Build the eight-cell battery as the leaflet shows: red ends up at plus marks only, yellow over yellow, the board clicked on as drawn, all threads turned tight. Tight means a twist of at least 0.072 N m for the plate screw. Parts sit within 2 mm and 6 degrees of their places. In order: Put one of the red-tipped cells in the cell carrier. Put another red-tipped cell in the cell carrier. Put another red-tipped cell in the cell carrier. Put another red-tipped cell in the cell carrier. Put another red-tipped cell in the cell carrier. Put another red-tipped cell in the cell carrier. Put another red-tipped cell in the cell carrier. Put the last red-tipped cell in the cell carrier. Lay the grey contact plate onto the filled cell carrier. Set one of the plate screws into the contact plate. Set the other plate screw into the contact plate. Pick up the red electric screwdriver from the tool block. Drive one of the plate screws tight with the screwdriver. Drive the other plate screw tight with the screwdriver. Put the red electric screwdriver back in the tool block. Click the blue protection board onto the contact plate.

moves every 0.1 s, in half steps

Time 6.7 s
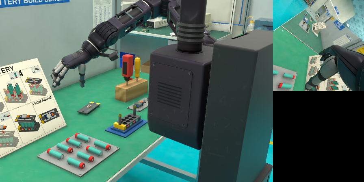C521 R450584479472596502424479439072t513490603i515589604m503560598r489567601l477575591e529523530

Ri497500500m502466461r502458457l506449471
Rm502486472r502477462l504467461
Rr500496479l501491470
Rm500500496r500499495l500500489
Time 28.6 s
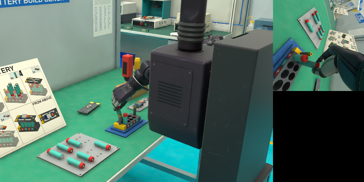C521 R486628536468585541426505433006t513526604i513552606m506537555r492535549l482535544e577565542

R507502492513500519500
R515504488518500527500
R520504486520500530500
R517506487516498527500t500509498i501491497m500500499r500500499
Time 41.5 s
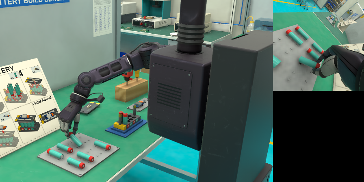C521 R446638499498600501446500416007t513525605i513553605m506537559r492534553l482533548e517573534

R510466491484500473500
R509466492484500473500
R506460494485500476500
R501460496487500481500
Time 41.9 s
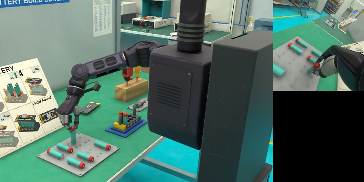C521 R448631497516598489446500416007t513525605i513553605m506537559r492534553l482533548e514571533

R499468497492500485500
R499478497495500490500
R499488497
hold
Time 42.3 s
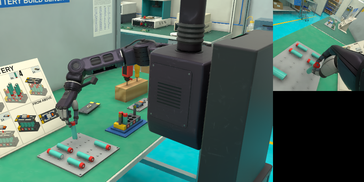C521 R448627497522597486446500416007t513525605i513553605m506537559r492534553l482533548e512570531

hold
hold
R509496505501504498500t501507498i501493498m500500499r500501499l501501499
R520492515499508496500t501509497i501492497m500500497r500500498l501501498
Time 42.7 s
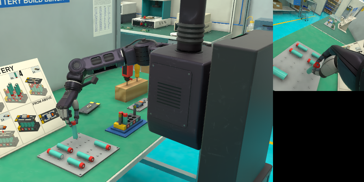C521 R449627498522596486445501417006t513526604i513553605m506537559r492534552l482533547e513569532

R537486534499514496500t501510497i502490497e539482528
R550480546500518494500m500500497r500500498l500500498e558476534
R562474559499524491500m500500497r500500498l500500498e571476539
R571472566498528489500r500500498e587476538
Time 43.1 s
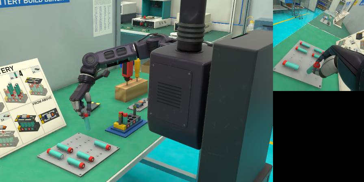C521 R460623509525595482433503426006t513526604i513552605m506537555r492534550l482534545e524565538

R576470570498530487500e588474534
R577468572500530487500m500501498r500501498l500501499e590474526
R578472570500528487500e588480519
R576474570499528489500e584484514
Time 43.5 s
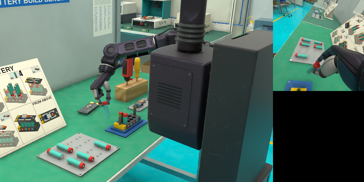C521 R476617524528593475419509441006t513526604i514552605m506538553r492535548l482535544e543560544

R577480572498528489500e582490508
R576488570498526489500e573492503
R569494565499522489500
R560500554501516492500
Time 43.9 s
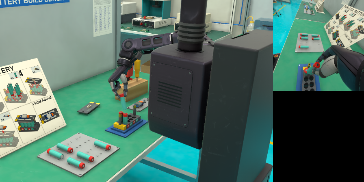C521 R491615538529590469411514457006t513526604i514552605m506538553r492535548l482535543e558558545

R542502537500510494500
R528502524501508496500
R513500511
hold
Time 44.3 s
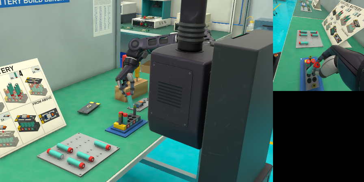C521 R496615543530590468409516461006t513526604i514552605m506538553r492535548l482535543e564559545

hold
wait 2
R501506498
R501516498501500503500
R499532497
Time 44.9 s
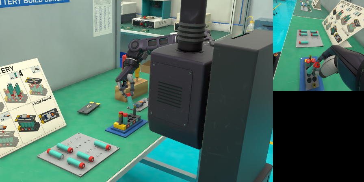C521 R496617543529590468409516461006t513526604i514552605m506538553r492535548l482535543e564560545

R499542496
R501544496502498501500
R501538496
R499528497e491506501
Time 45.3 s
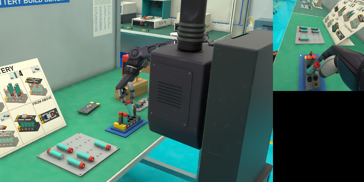C521 R496625543529591469410515460006t513526604i514552605m506538553r492535548l482535543e563563545

R499518497
R497508501501502503500t502509498r500501499l500501499
R498504499503502505500
R504500495508500513500
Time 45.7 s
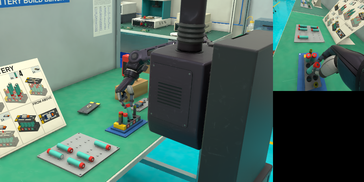C521 R496628543527591469409514461006t513526604i514552605m506538553r492536547l482535543e562564545

R511500491514498520500
R517498487518500527500
R520498486518500529500
R517502487515500524500
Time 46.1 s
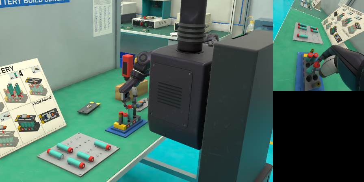C521 R498629542511597480408502461006t514526604i514552605m506538553r492536547l482536543e574564543

R512506489509500516500
R504512493506500508500
R501518496
R501518498
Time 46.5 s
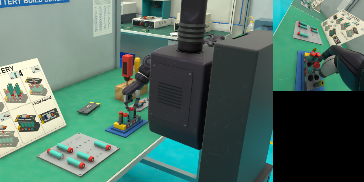C521 R500631541503599485408497461006t514526604i514552605m506538553r492536547l482536543e578565542

R501512498
R499506497
hold
hold
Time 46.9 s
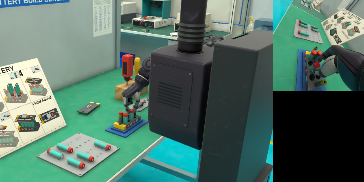C521 R500633541503599485408497461006t514526604i514552605m506538553r492536547l482536543e577566542

R501498498
hold
Rt500505499i500496499
Rt501500500i500499500
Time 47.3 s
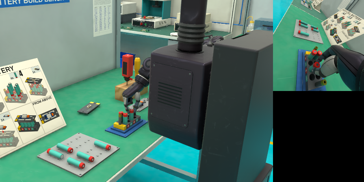C521 R500633541503599485408497461007t514526605i513553605m506538553r492536547l482536543e578566542

Rt500498500i500502500
Rt500496500i500504500
hold
Ri500502500m500500501r500500501l500500501
Rm500499504r500500503l500499503
